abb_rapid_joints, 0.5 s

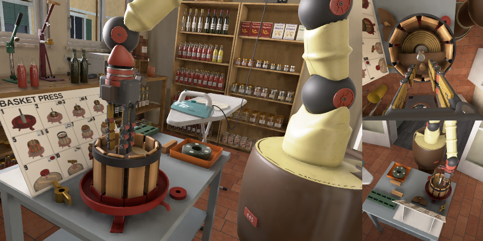R joints 14 19 18 99 0 43 -56, 575 -135 198, -1 0 -100, -68 73 0, 36. Torso joints 255. Base. Camera 644 467 460, -36 -89 -29, -93 34 11
MoveAbsJ [13.9,19.3,18.1,99.1,-0.4,43.5,-56.4], vmax, fine, tool0;
g_MoveTo 35.9;
Set_torso [255.3];
Set_base [0.0,0.0,0.0];

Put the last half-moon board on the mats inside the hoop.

MoveAbsJ [14.1,15.3,14.8,98.1,-0.4,51.7,-55.7], vmax, fine, tool0;
Set_base [0.0,-0.1,0.0];
